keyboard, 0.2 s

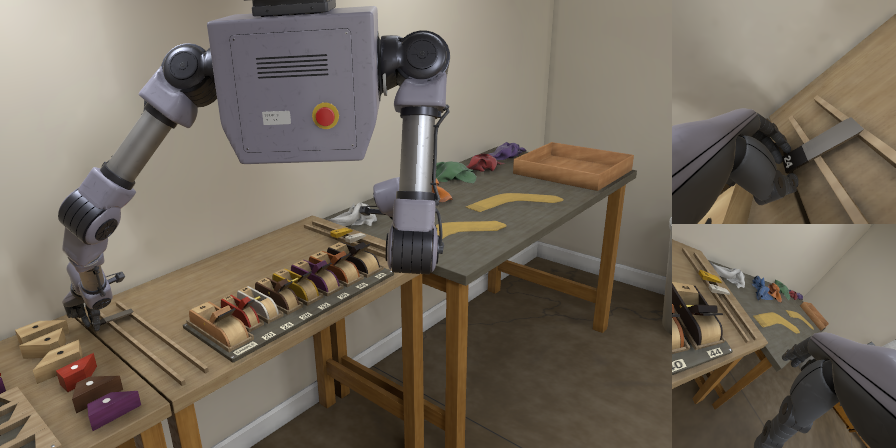R 154 677 1446, 13 99 6, 42 -11 90, 96, tips 15 -12 123, 26 105 124, 5 106 125, -16 106 122, -40 102 103. L -707 826 1382, 0 100 -1, 66 -1 -75, 27, tips 15 -27 123, 23 -73 126, 5 -65 124, -11 -40 60, -27 -38 55. Base. Camera 1698, -2 39 92, 100 6 0

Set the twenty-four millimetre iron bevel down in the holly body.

L> d4 w4 z9 thumb 0 1 0 index -1 2 -1 middle 0 -2 1 ring 0 0 3 little 0 0 1
